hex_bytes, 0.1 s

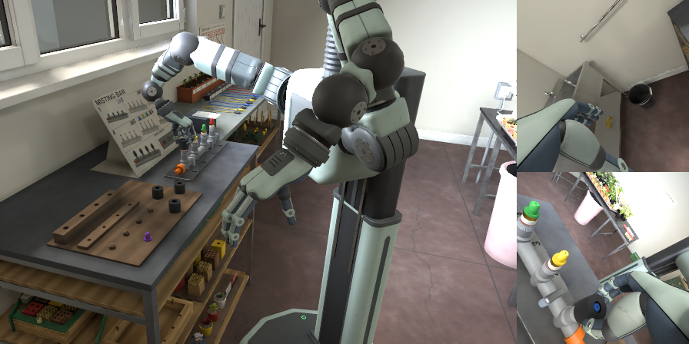R -235 535 1348, 1 100 0, 100 -1 -7, 27, tips 13 17 104, 20 58 105, 5 55 105, -9 35 47. L 19 317 491, 0 100 0, 91 0 42, 81, tips 13 10 103, 18 -89 104, 3 -89 105, -11 -90 102. Base. Camera 662, 2 43 90, 100 -5 0

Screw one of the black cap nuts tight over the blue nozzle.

80180382C800800800D7D800800800800800800800800800800800800800800800800800800000800800800800800800800800800800800800800800800
